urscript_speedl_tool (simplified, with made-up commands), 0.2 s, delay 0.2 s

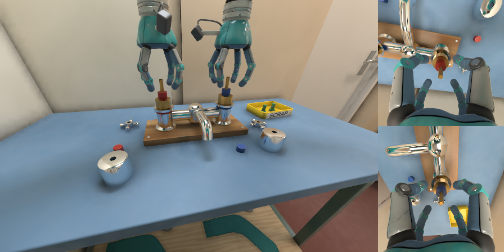R 107 64 364, 1 100 0, 64 -1 77, 65, tips 0 -40 123, 38 0 123, 0 38 123, -38 0 123. L -71 64 330, -1 100 -1, -41 -1 -91, 62, tips 0 38 124, 38 0 123, 0 -37 124, -38 0 123. Base. Camera 213, 0 50 87, 100 0 0

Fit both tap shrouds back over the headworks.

right: speedl(in_tool([-0.184, -0.045, 0.000, 0.00, 0.01, -0.64]), a=5)
right: rq_move(106)
right: set_thumb([0.000, 0.000, 0.000])
right: set_index([0.000, 0.000, 0.000])
right: set_middle([0.000, 0.000, 0.000])
right: set_ring([0.000, 0.000, 0.000])
left: speedl(in_tool([-0.029, 0.209, 0.008, 0.00, 0.00, -0.53]), a=5)
left: rq_move(104)
left: set_thumb([0.000, 0.000, 0.000])
left: set_index([0.000, 0.000, 0.000])
left: set_middle([0.000, 0.000, 0.000])
left: set_ring([0.000, 0.000, 0.000])
set_base([0.000, 0.000, 0.00])
